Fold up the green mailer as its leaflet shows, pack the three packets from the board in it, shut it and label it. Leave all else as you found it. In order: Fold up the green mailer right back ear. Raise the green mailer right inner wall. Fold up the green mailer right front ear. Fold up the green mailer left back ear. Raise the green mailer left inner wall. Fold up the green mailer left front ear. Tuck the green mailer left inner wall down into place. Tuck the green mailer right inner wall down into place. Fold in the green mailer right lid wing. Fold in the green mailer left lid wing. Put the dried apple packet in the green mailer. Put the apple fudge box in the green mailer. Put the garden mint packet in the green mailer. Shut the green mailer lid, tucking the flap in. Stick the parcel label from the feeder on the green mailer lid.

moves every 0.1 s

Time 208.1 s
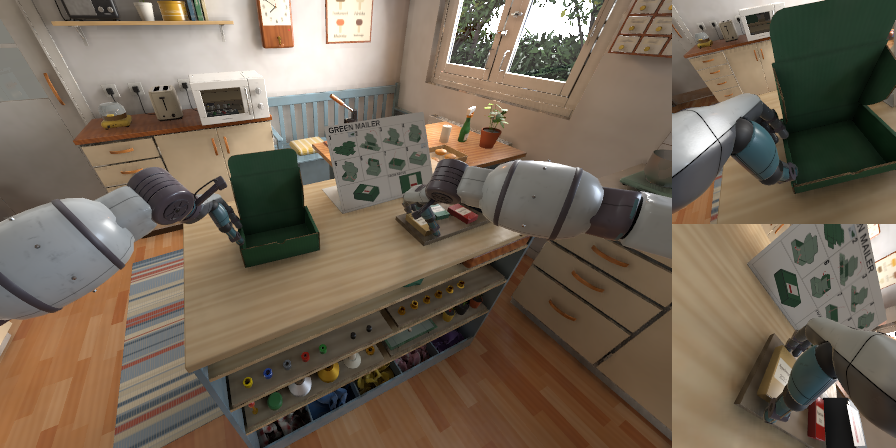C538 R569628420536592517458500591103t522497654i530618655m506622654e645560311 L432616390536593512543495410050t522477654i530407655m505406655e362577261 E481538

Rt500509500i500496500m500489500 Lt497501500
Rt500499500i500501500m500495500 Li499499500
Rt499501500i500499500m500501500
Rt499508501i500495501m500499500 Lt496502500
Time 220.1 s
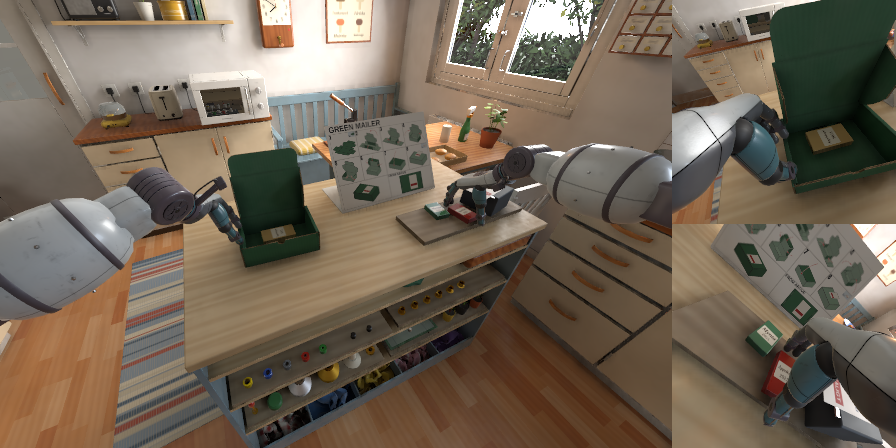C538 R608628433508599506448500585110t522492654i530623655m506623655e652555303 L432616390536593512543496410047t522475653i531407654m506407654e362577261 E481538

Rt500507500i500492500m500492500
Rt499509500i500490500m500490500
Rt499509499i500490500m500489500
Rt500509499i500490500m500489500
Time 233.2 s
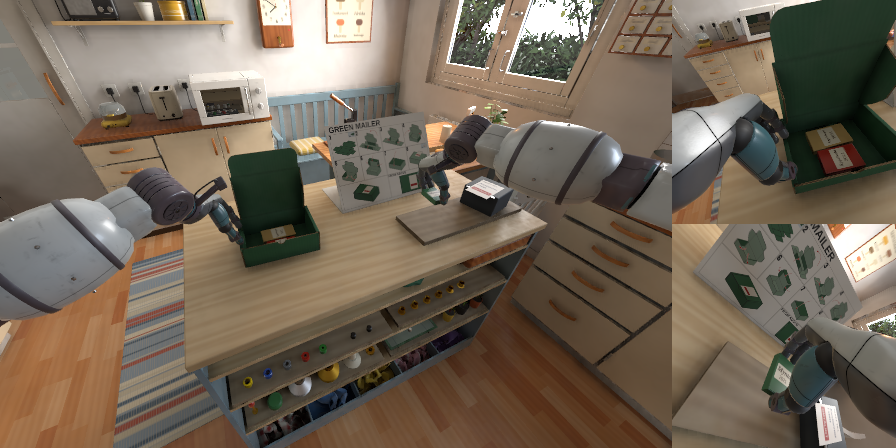C538 R579610433529595511467499594069t522512653i530601655m506602654e644554313 L432616390536593512543496410047t522475653i531407654m506407654e362577261 E481538

R451477475499478503500e505492496
R445489469499473504500e505497495
R443493467498473504500e502499498
R442497467498474505500e499500501
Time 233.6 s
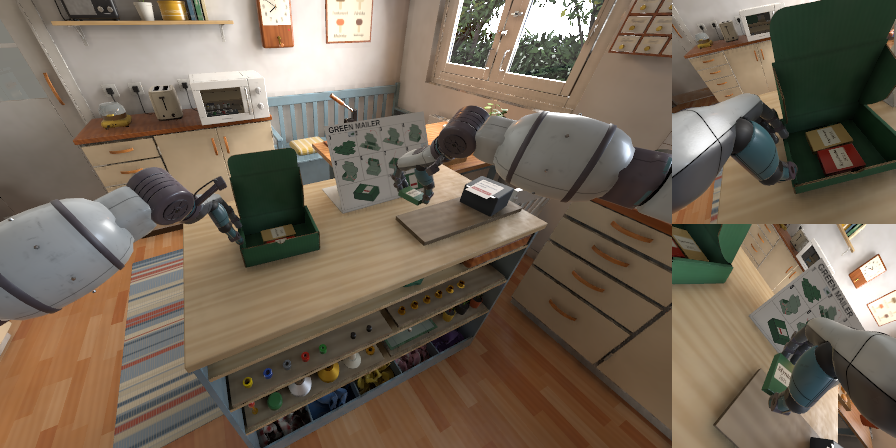C538 R558603421520596518438498578069t522512653i530601655m506602654e645551312 L432616389536593512543496410047t522475653i531407654m506407654e362577261 E481538

R442498468498474505500
R442497468498473505500
R442498468498473505500
R441499469498473505500e487504513
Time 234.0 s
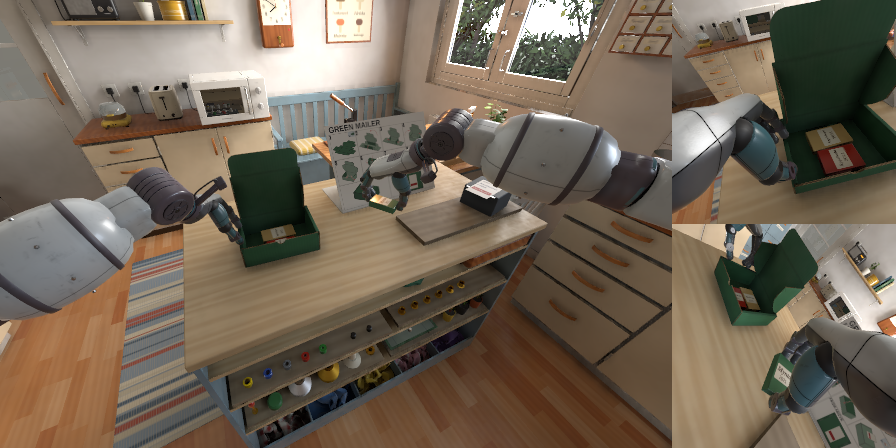C538 R531601405505597522412494547069t522512653i530601655m506602654e643553314 L432616389536593512543496410047t522475653i531407654m506407654e362577261 E481538

R441499471498473505500
R439500476499474504500
R438503483500475503500
R438505492501478500500e461510531
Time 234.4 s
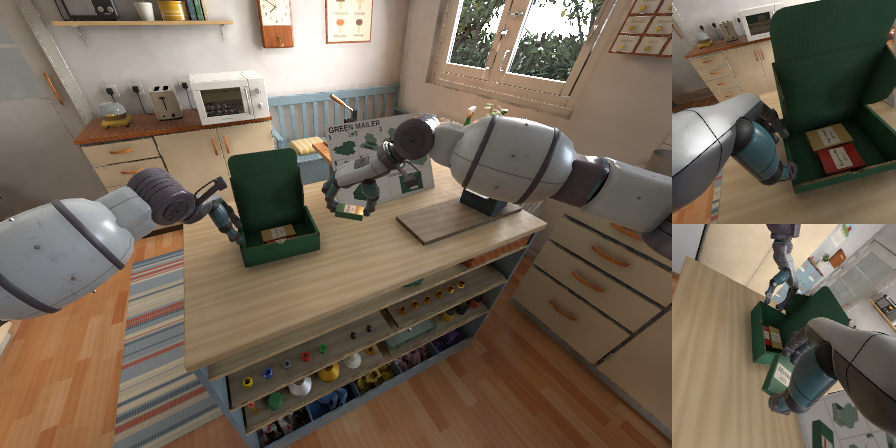C538 R510600396494597522402490517069t522512653i530601655m506602654e633556323 L432616390536593512543496410047t522475653i531407654m506407654e362577261 E481538

R440508499502481498500e456508532
R441508505504483497500e452507532
R442509508504484498500e450508530
R443510510504485498500e447508528
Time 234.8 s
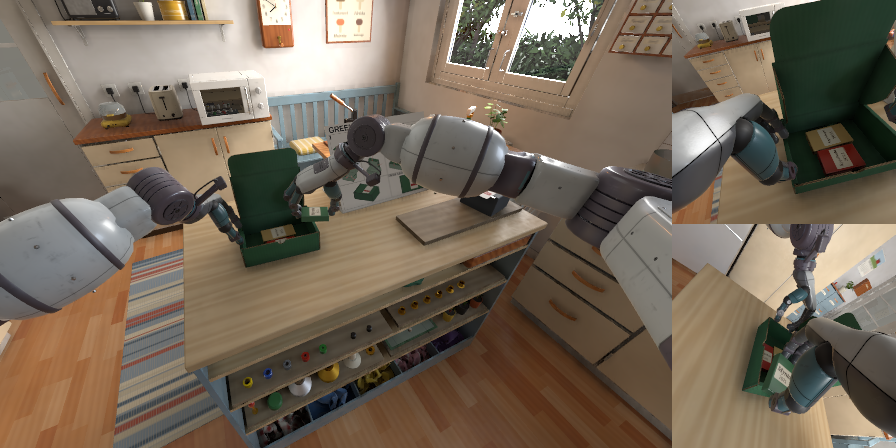C538 R486603397492597525401494491069t522512653i530601655m506602654e614559336 L432616389536593512543496410047t522475653i531407654m506407654e362577261 E481538

R443511510504485497500e445507525
R444513510505484497500e444507522
R448516511505484497500e446507518
R463524511503490498500
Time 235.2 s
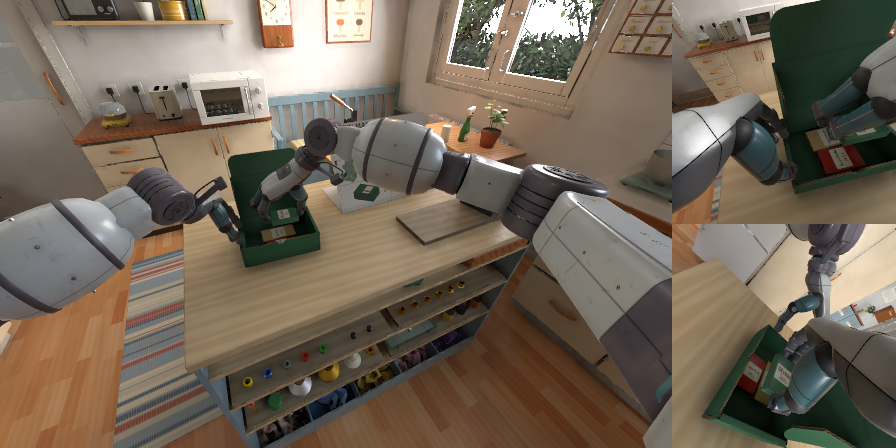C538 R461609400489595528406499466069t522512653i530601655m506602654e592563345 L432616390536593512543496410047t522475653i531407654m506407654e362577261 E481538

R479531511502496500500
R492537511
R497536511
R498530509e494511499
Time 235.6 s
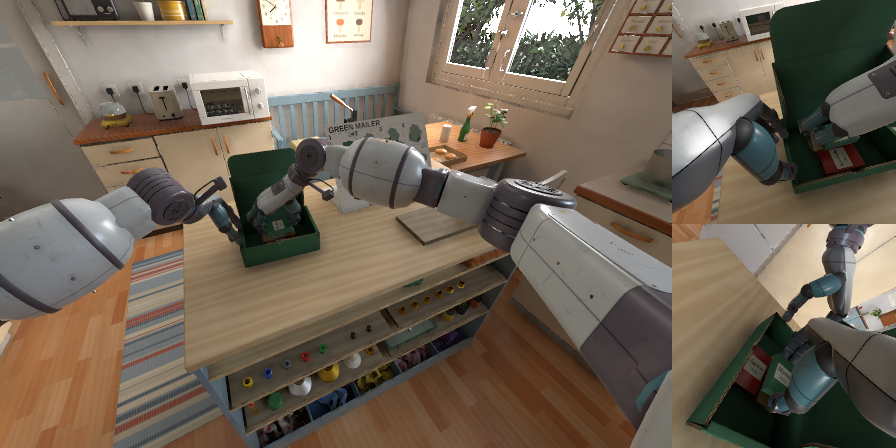C538 R457621404489595529406499465069t522512653i530601655m506602654e584569345 L432616390536593512543496410047t522475653i531407654m506407654e362577261 E481538

R497522506
R498511504
R500506502
hold
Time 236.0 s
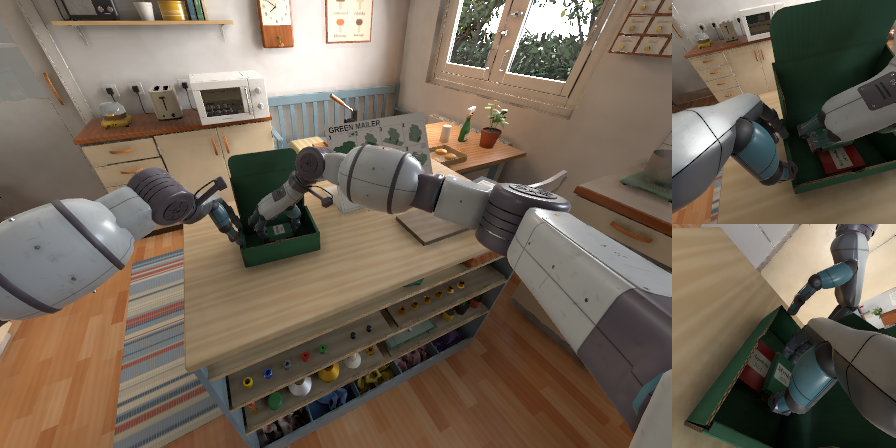C538 R457626405488595529406499465069t522512653i530601655m506602654e583571345 L432616390536593512543496410047t522475653i531408654m506407654e362577261 E481538

hold
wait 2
Rt501508500i499495500m500497500
Rt500501500i500499500m500499500
Rt500499500i500501500m500501500
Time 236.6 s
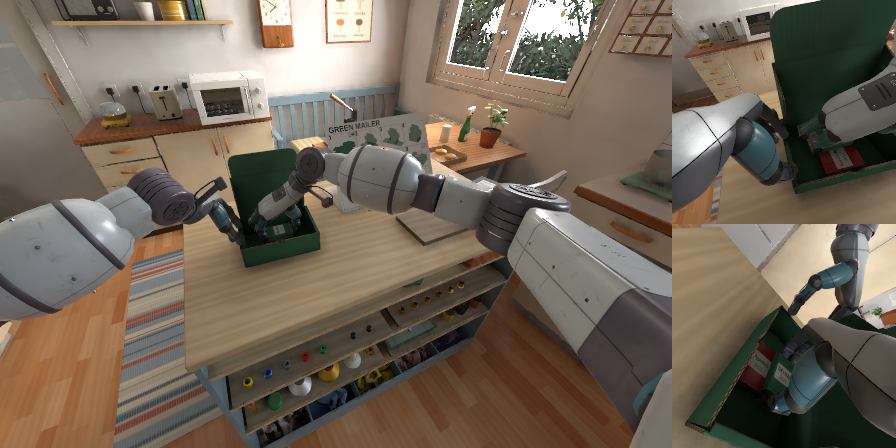C538 R457626405488595530406499465071t522511653i530602655m506603655e583571345 L432616390536593513543496410047t523475653i531408654m506407654e362577261 E481538

hold
Rt500499500i500501500m500501500
Ri500501500m500501500
Rt500496500i500505500m500505500
Rt500493500i500508500m500507500
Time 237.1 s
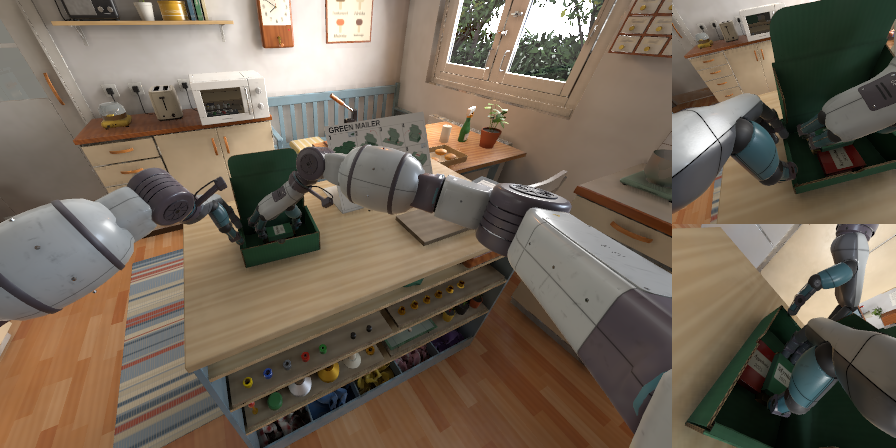C538 R457626405488595530406499465076t522509653i530605655m506605655e583571345 L432616390536593513543496410047t523475653i531408654m506407654e362577261 E481538

Rt500495500
Rt500498500i500503500
hold
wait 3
R500493500
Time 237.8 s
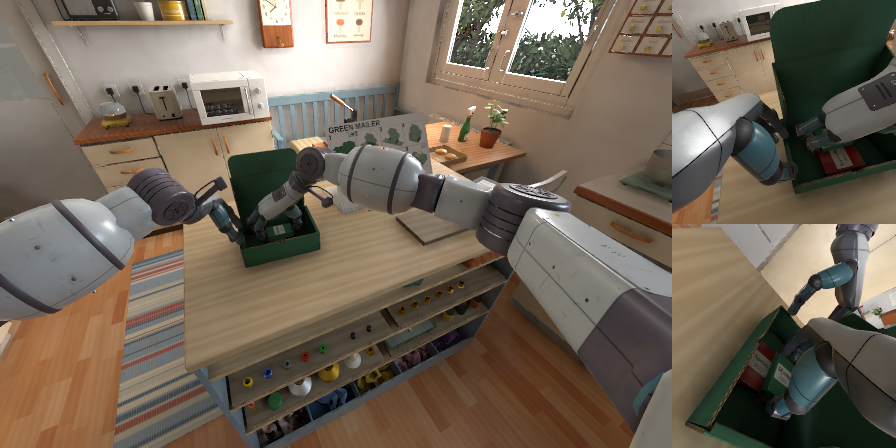C538 R457626405488595530406499465086t522504653i530611655m506611655e583571345 L432616390536593513543496410047t523475653i531408654m506407654e362577261 E481538

R502476496
R503462492
R504457490e510478503 L501516499
R505459491498505500500t500504500i500498500m500497500e513478501 L501517500
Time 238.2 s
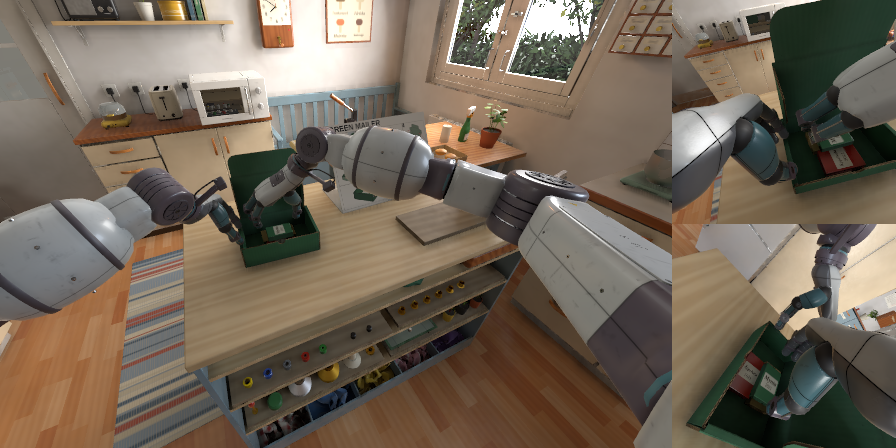C538 R458610401489595530406499466086t522504653i530611655m506611655e586565346 L432616389536593513543496410047t523475653i531407654m506407654e362577261 E481538

R506463493495515502500t500508500i500494500m500493500e517480499 L500518500
R507466493494523505500t500510500i500491500m500490500e522482496
R508467493493528506500t500511500i500490500m500489500
R508467494493529506500t500511500i500490500m500489500
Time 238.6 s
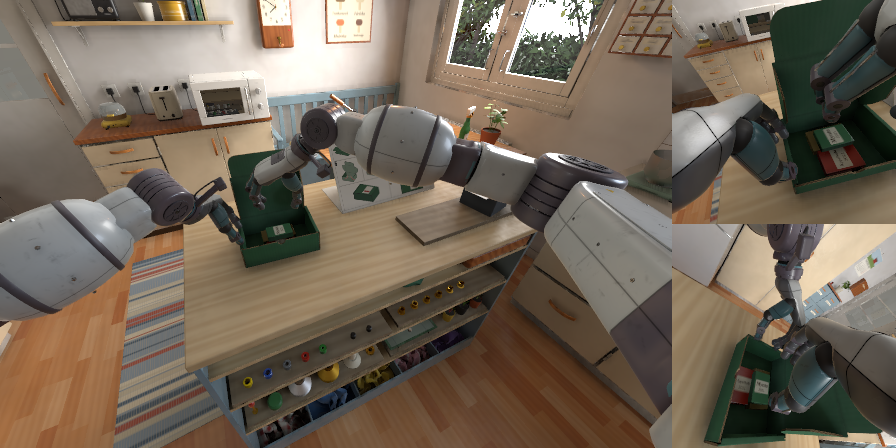C538 R461598398492596526400493493067t522514653i530602655m506601655e594558345 L432616390536593513543496410047t523475653i531408654m506407654e362577261 E481538

R506467497493529506500t500510500i500489500m500489500
R503467501493530506500t500509500i500489500m500495500
R499465504493530506500t500502500i500495500m500495500
R496464510493530505500t500502500i500496500e492479505
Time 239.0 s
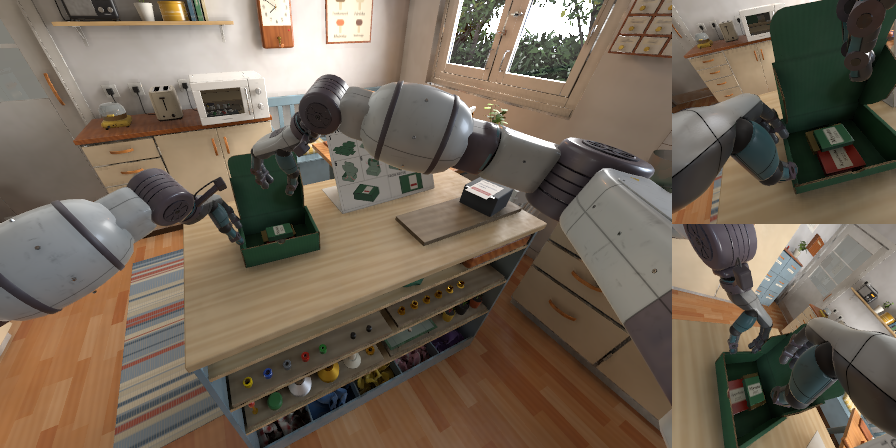C538 R463581397493598519410486540045t522524653i530590655m506590655e598552344 L432616390536593513543496410047t523475653i531408654m506407654e362577261 E481538

R492462515493530504500t500503500
R489461519493530503500i500496499
R487461521493530502500t500501500i500500499
R486466524494530502500t500501500i500500499m500499500
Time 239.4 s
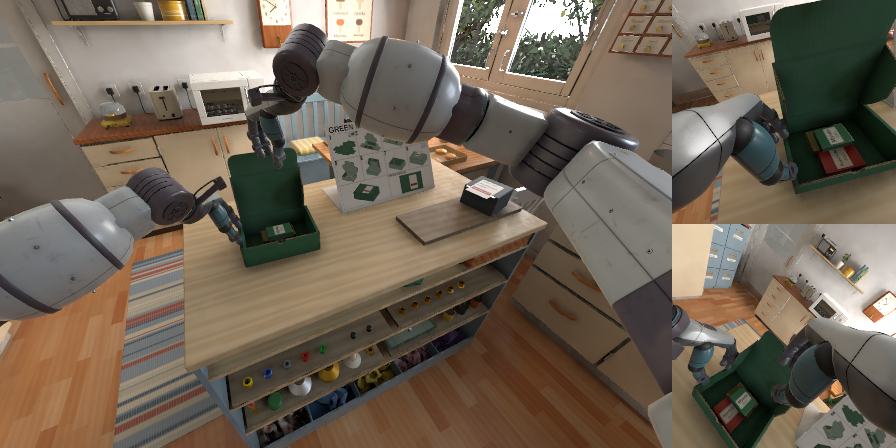C538 R459564403495599511435488575040t522527653i530587654m506589655e589542347 L432616390536593513543496410047t523475653i531408654m506407654e362577261 E481538

R484474527495529502500i500502501e461477509
R483489532497525501500i500501501e460483508
R482505537499519500500e460492507
R485515532500512499500m500501500e469500505
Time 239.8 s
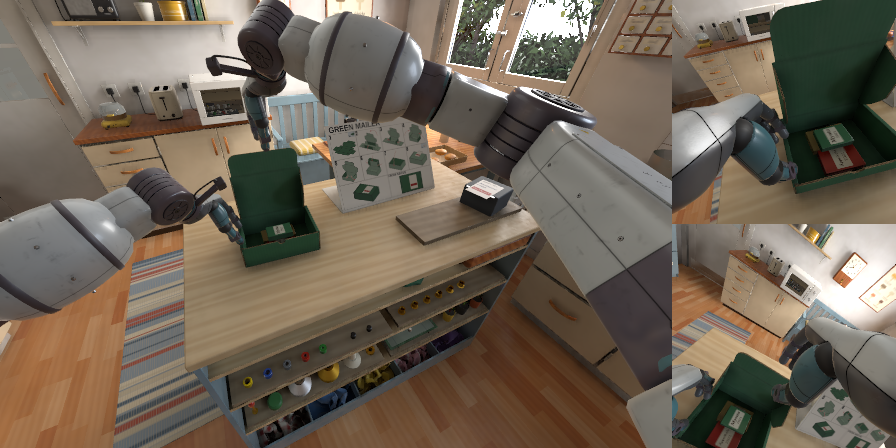C538 R453561415496600508463491592040t522527653i530588655m506588655e574536351 L432616390536593513543496410047t523475653i531408654m506407654e362577261 E481538

R491512519500506499500
hold
R500502502501500500500
hold
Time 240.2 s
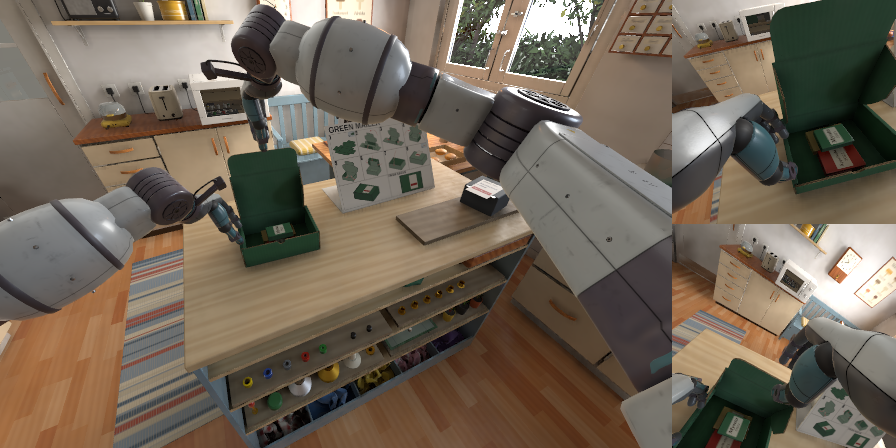C538 R452562418497600509466491593041t522527653i530588655m506589655e570536351 L432616390536593513543496410047t523475653i531408654m506407654e362577261 E481538

hold
hold
hold
R499504504
R498505504
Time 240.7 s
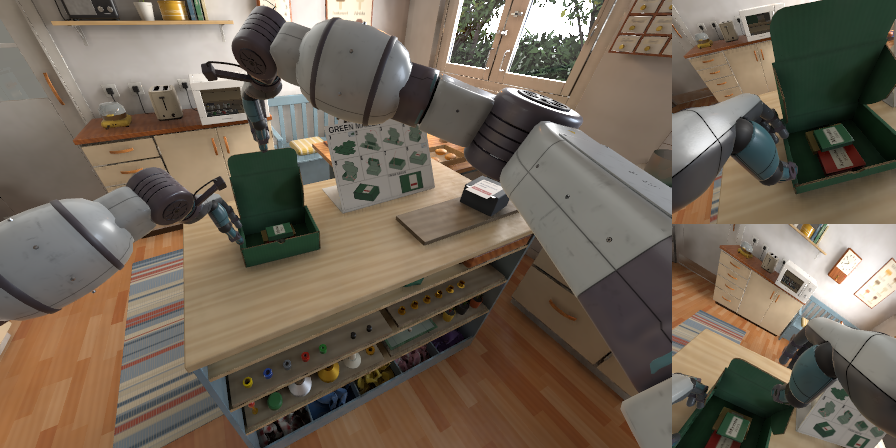C538 R452562418497600509465491593041t522527653i530588655m506589655e570536351 L432616390536593513543496410047t523475653i531408654m506407654e362577261 E481538

hold
hold
hold
R499509504t499503500i500497500m500497500
R498515504t500504499i500497499m500498499
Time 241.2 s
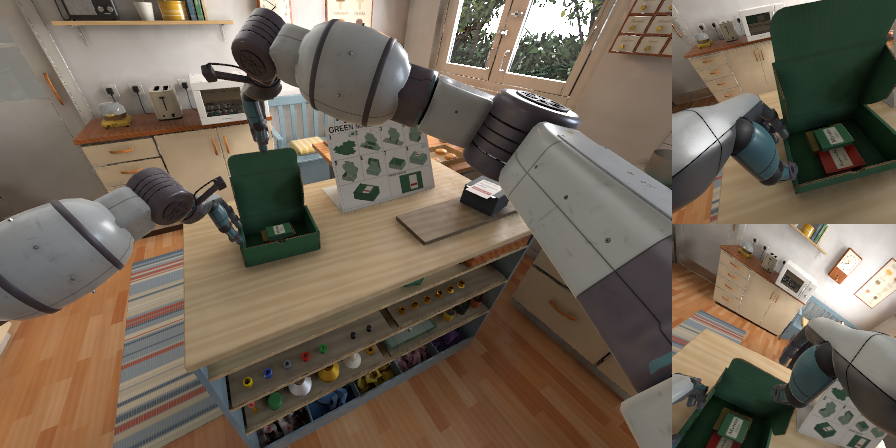C538 R451563418497600509465490593039t522528653i530588655m506588655e570536351 L432616390536593513543496410047t523475653i531408654m506407654e362577261 E481538

R498519504t500501500i500498500m500499500
R498517503t500503500i500496500m500496500
R499516503t500503500i500496500
R499515503t500504500i500494500m500495500
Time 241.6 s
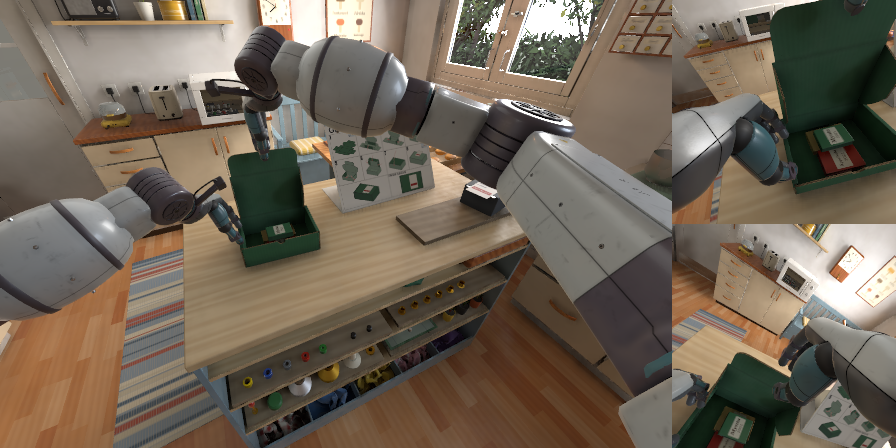C538 R451569418497600509465491593031t522532653i530583655m506584654e570540351 L432616389536593513543496410047t523475653i531408654m506407654e362577261 E481538

R499511503t500504500i500495500m500495500
Rt500504500m500496500
Rt500504500
Ri500497499
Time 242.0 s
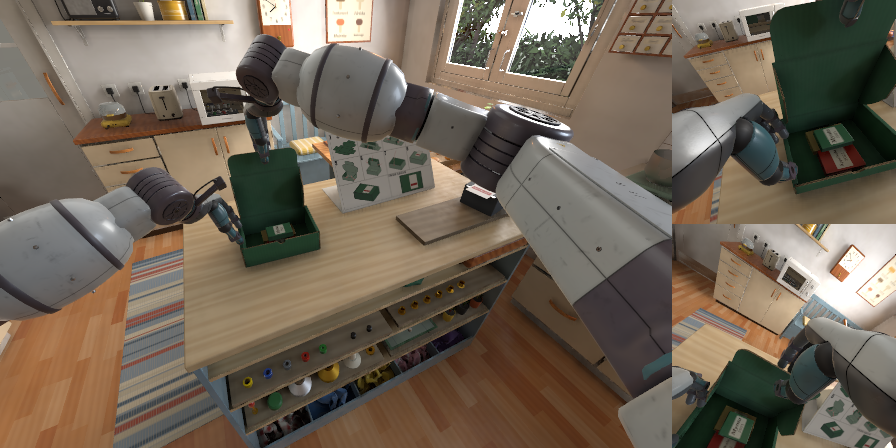C538 R451572418497600509465491593022t522536653i530578655m506579654e570541351 L432616389536593513543496410047t523475653i531408654m506407654e362577261 E481538

Rt499500500i500498500m500499500
Rt499502500i500496500m500495500
Rt500504500
Rt500505500i500495500m500495500
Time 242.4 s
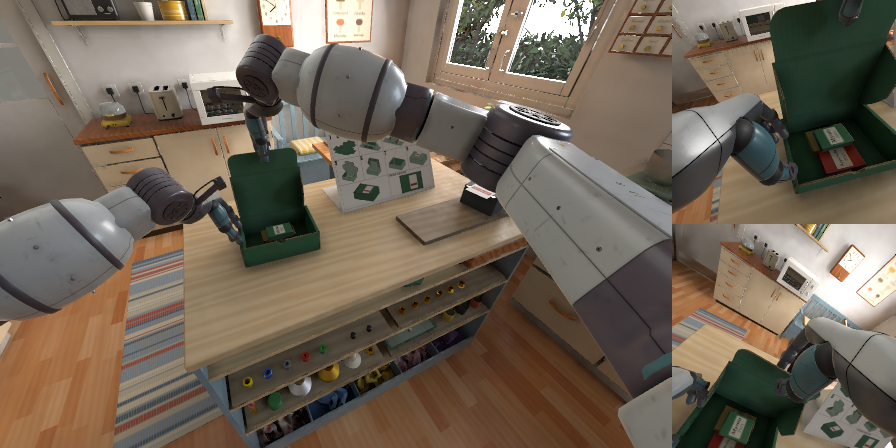C538 R451571418497600509465491593015t521539653i530574655m506575655e570541351 L432616390536593513543496410047t523475653i531408654m506407654e362577261 E481538

Rt500504500i500495500m500495500
Rt500504500i500495500m500495500
Rt500504500i500495500m500495500
Rt500504500i500495500m500495500
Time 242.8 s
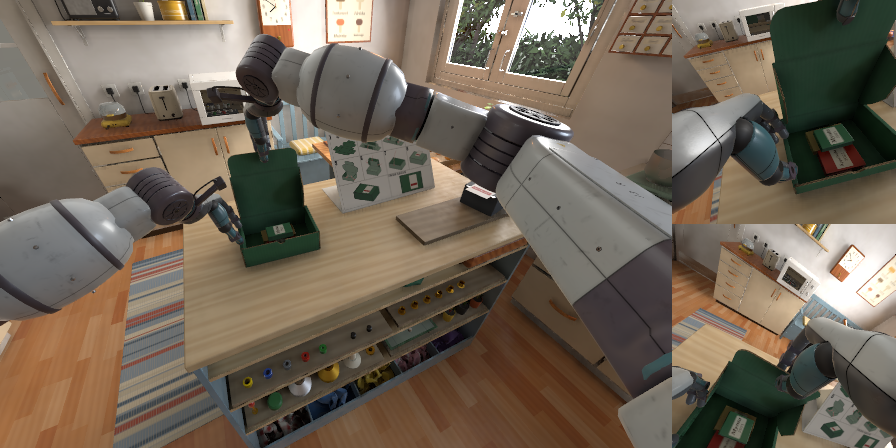C538 R451571418497600509465491593004t522544653i530569655m506569655e570541351 L432616390536593513543496410047t523475653i531408654m506407654e362577261 E481538

Rt500504500i500496500m500495500
Rt500501500i500498500m500499500
Rt500504499i500497499m500499499
R500503502500500500500t501508497i500495498m500498498
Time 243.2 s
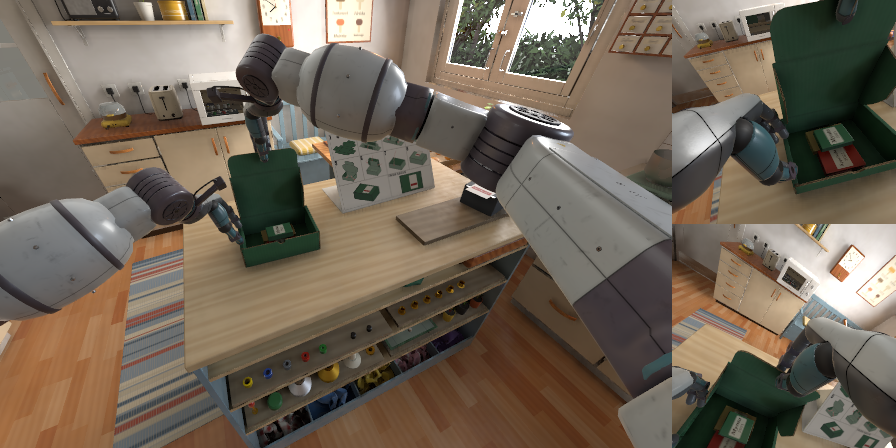C538 R451571418497600509465491593001t522545654i530566655m506567655e570541351 L432616390536593513543496410047t523475653i531408654m506407654e362577261 E481538

R501504499505500502500t501511496i499494497m500497498
R502504496511500504500e519505497
R503504494514500505500t501510497i499493498m501496499e523507496
R503505494515500505500e522510496 L501518500
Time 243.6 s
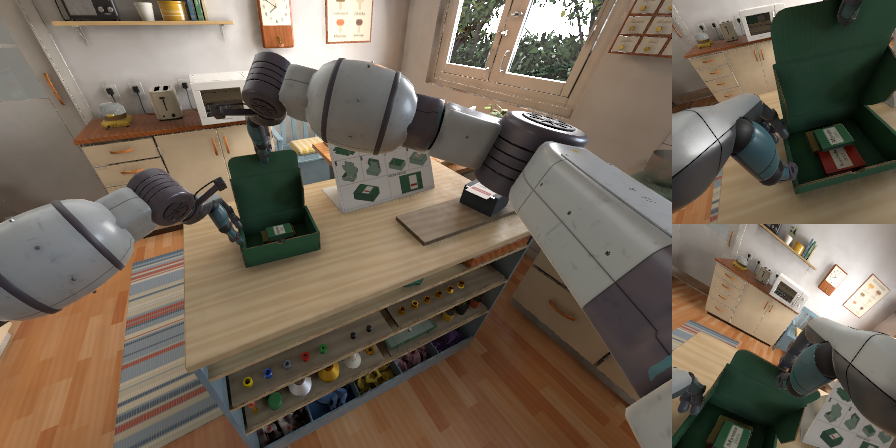C538 R452572417492597521466477591000t522547653i529566655m506567655e576543350 L432616390536592513543496410048t523475653i531408654m506407654e362577261 E481538

R503506494514500505500i500492497e520513496
R503507494514500506500e519514496
R503508494516500506500
R503510493518500506500
